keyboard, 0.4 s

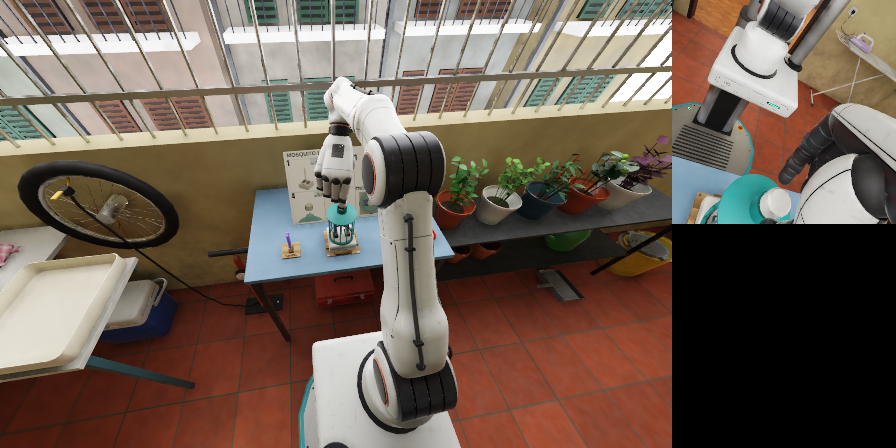R 22 499 545, 1 100 0, -14 0 -99, 25, tips 22 34 177, 21 100 178, 9 61 105, -14 57 94, -30 56 84. Base. Head -9 49. Camera 1615, 0 75 66, 100 0 0

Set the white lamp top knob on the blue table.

> f2 x13 thumb 0 11 0 index 0 -9 0
